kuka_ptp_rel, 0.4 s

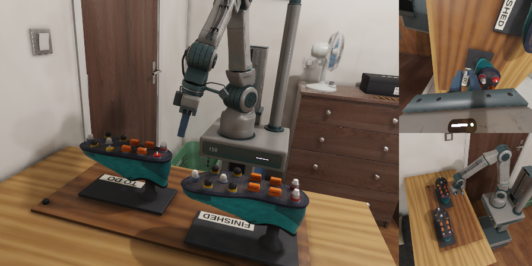R joints 34 9 28 120 -20 49 -102, 456 -99 1032, 5 -19 -98, 95 31 -1, 17. Torso joints 517. Base. Camera 1203 183 1334, -89 -27 -36, -31 95 6

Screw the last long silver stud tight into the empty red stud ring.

PTP_REL {A1 5.02, A2 7.62, A3 4.70, A4 -12.13, A5 1.10, A6 0.44, A7 -41.23}
GRIP(0.2)
